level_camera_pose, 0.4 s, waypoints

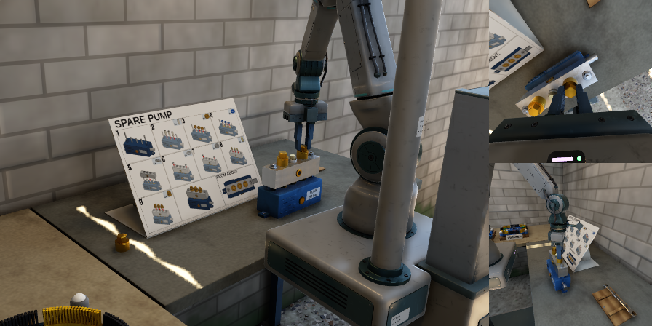R 178 416 1359, 0 100 0, 95 0 31, 19. Base. Camera 587, 1 33 94, 100 -4 0
R544604590500600500595500531019 B500500500

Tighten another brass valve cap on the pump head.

R544604590500600501596500528029
